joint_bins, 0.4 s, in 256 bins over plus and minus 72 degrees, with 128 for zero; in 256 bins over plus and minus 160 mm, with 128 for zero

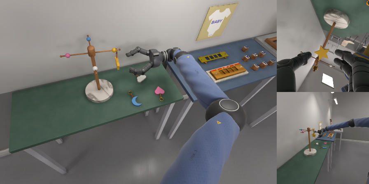R joints 84 34 -104 57 -7 90 -45, 918 -123 211, -42 90 -8, -83 -42 -36, 72, tips 0 -47 177, 15 47 178, -15 47 178. Torso joints 653. Base. Camera 247 -264 862, 59 7 -80, 21 -98 6

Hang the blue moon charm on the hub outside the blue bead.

152 143 100 165 130 77 112 124 128 127 128 128 128 128 128 128 128 128 128 128 128
